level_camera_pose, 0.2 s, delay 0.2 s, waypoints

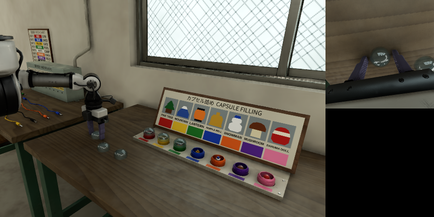R -274 402 812, 0 100 1, 80 1 -60, 62. Base. Camera 416, 1 33 94, 100 -2 0
R432601453500600501580501440062 B500500500

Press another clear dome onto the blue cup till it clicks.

R432601453501600501580500440042
